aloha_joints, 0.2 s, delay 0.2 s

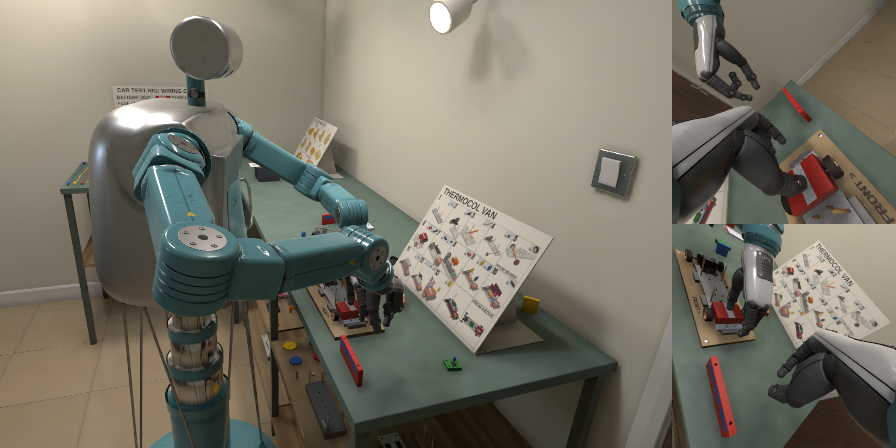R joints 62 72 -72 114 80 -45 -6, 443 -273 113, 0 0 -100, 70 72 0, 7, tips 15 31 125, 15 62 126, 6 44 74. L joints 64 6 -81 86 58 -55 2, 410 -125 57, 0 0 -100, -26 97 0, 37, tips 15 -10 124, 15 -82 125, 6 -44 74. Torso joints 360. Base. Camera 287 -1023 600, 7 93 -35, 100 -6 4
[1.116, 0.112, -1.422, 1.510, 1.005, -0.965, 0.042, 0.39, 0.015, -0.010, 0.124, 0.015, -0.082, 0.125, 0.006, -0.044, 0.074, 1.086, 1.256, -1.248, 1.986, 1.389, -0.792, -0.112, 0.07, 0.015, 0.031, 0.125, 0.015, 0.062, 0.126, 0.006, 0.044, 0.074, 0.360, 0.000, 0.000, 0.000]

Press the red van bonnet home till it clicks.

[1.096, 0.114, -1.431, 1.494, 0.994, -0.942, 0.029, 0.24, 0.015, -0.014, 0.125, 0.015, -0.082, 0.125, 0.006, -0.044, 0.074, 1.087, 1.254, -1.247, 1.982, 1.393, -0.794, -0.116, 0.07, 0.015, 0.031, 0.125, 0.015, 0.063, 0.126, 0.006, 0.044, 0.073, 0.359, 0.000, 0.000, 0.000]
